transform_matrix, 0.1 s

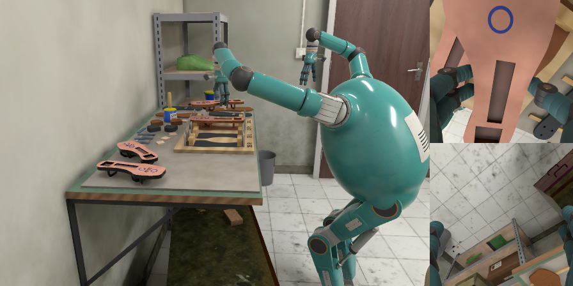R 372 -279 192, 0 0 -100, 0 100 0, 126, tips 0 -75 146, 12 74 147, -12 74 147. L 598 209 137, 1 1 -100, 87 -49 1, 54, tips 0 36 145, 12 -36 146, -12 -36 146. Base. Camera -352 1449 466, 59 -74 -33, -79 -62 -1
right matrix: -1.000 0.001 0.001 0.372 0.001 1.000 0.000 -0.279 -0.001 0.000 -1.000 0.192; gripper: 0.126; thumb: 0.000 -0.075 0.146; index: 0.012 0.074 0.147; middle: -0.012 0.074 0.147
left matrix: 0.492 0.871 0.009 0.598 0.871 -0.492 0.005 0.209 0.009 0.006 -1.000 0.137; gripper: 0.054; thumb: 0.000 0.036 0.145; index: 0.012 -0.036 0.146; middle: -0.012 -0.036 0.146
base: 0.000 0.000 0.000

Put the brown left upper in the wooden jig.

right matrix: -1.000 0.002 0.001 0.372 0.002 1.000 0.001 -0.279 -0.001 0.001 -1.000 0.192
left matrix: 0.669 0.743 0.013 0.617 0.743 -0.669 0.012 0.181 0.018 0.002 -1.000 0.132; gripper: 0.040; thumb: 0.000 0.003 0.134; index: 0.012 -0.009 0.140; middle: -0.012 -0.010 0.140
